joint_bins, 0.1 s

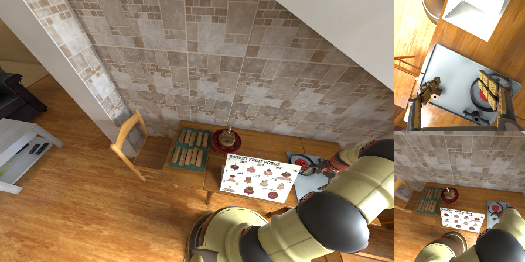R joints 53 34 32 75 -5 40 19, 408 -517 864, -5 -2 -100, 93 37 -6, 102. Torso joints 265. Base. Camera 52 191 1750, 61 6 -79, 9 -100 0

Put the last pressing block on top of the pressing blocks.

137 137 125 119 131 132 133 197 128 128 128 128
